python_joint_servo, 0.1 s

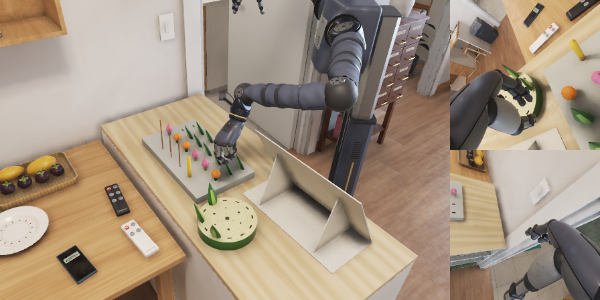R joints 145 56 -112 136 92 -78 78, 402 -181 455, 0 0 -100, 100 0 0, 96, tips 15 -12 123, 21 106 124, 4 106 125, -13 107 122, -28 104 102. L joints 66 79 -86 111 46 -78 84, 448 468 163, -19 4 -98, -70 -71 11, 20, tips 15 -30 125, 24 -64 125, 7 -64 125, -10 -40 66, -22 -39 59. Torso joints 822. Base. Camera 411 1485 959, 4 -80 -60, -100 -6 2
right.servo_j([2.524, 0.975, -1.954, 2.368, 1.602, -1.362, 1.357])
right.gripper.move(0.096)
right.move_thumb(0.015, -0.012, 0.123)
right.move_index(0.021, 0.106, 0.124)
right.move_middle(0.004, 0.106, 0.125)
right.move_ring(-0.013, 0.107, 0.122)
right.move_little(-0.028, 0.104, 0.102)
left.servo_j([1.157, 1.381, -1.507, 1.944, 0.796, -1.359, 1.466])
left.gripper.move(0.020)
left.move_thumb(0.015, -0.030, 0.125)
left.move_index(0.024, -0.064, 0.125)
left.move_middle(0.007, -0.064, 0.125)
left.move_ring(-0.010, -0.040, 0.066)
left.move_little(-0.022, -0.039, 0.059)
torso.move(0.822)
base.move(0.000, 0.000, 0.000)

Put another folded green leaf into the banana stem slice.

right.servo_j([2.523, 0.976, -1.956, 2.370, 1.599, -1.360, 1.358])
left.servo_j([1.185, 1.318, -1.582, 2.049, 0.740, -1.418, 1.554])
